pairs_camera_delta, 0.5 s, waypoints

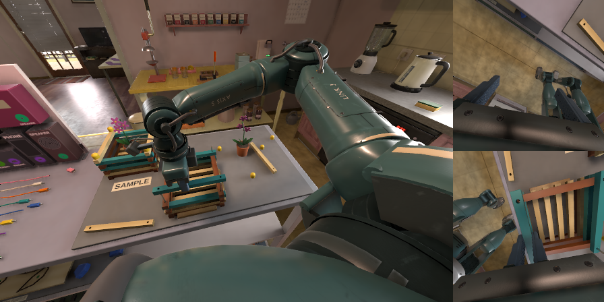R -115 90 417, 1 73 68, -23 -67 71, 15. L -445 263 190, 0 74 68, 86 -35 38, 110. Base. Head -31 43. Camera 512, 0 -73 -68

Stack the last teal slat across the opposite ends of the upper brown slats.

R: position x=+0 y=+7 z=+6 grip=-14 | L: position x=+0 y=+0 z=+0 | base forward=+0 left=+0 turn_left=+0.0 | head pan=-0.1 tilt=+0.0
